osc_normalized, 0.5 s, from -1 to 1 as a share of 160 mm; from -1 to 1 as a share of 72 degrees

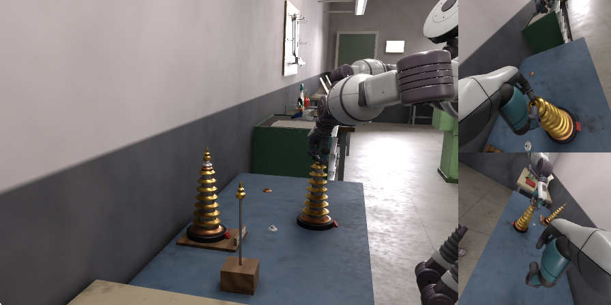R 504 -269 327, 1 3 -100, 29 96 4, 23, tips 24 28 133, 25 88 135, 9 54 93. L 546 142 235, 1 -2 -100, -50 87 -3, 7, tips 24 -37 134, 27 -74 137, 9 -55 80. Base. Camera 464 1707 603, 26 -94 -21, -96 -26 1

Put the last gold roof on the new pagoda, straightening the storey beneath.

[0.307, 0.067, -0.283, 0.000, 0.001, 0.003, 0.77, 0.000, 0.030, 0.000, 0.013, -0.058, 0.000, 0.000, 0.000, 0.000, -0.002, -0.002, -0.003, 0.000, 0.000, 0.000, 0.84, -0.015, 0.113, 0.046, -0.017, -0.109, 0.059, 0.000, 0.000, 0.000, 0.000, 0.000, 0.000]
